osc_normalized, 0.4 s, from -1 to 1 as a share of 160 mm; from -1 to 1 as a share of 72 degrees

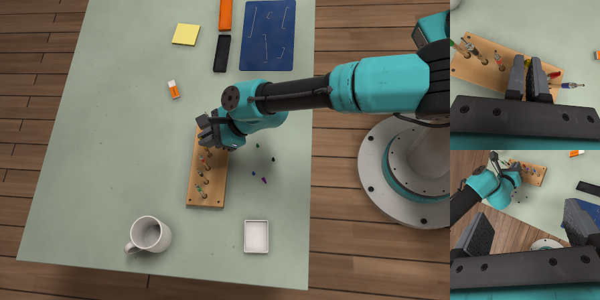R 588 -209 1261, 64 32 -70, 16 -94 -30, 94. L 812 -16 929, 79 -10 -60, -13 -99 0, 8. Camera 731 385 1783, 5 -39 -92, -96 25 -15

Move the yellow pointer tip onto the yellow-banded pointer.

[0.000, 0.000, 0.000, 0.000, 0.000, 0.000, -1.00, 0.000, 0.000, -0.044, 0.000, 0.000, 0.000, 1.00]
